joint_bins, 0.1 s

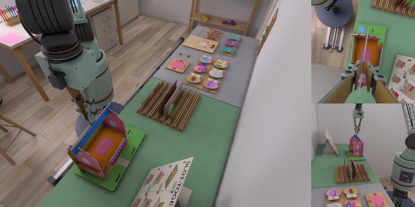R joints 103 19 111 0 49 -138, -115 -628 307, 0 0 -100, 58 -82 0, 14. Torso joints 72. Base. Camera -133 -1080 790, 37 57 -73, 85 -52 2

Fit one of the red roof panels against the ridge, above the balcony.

123 126 129 124 131 136 20 128 128 128 128
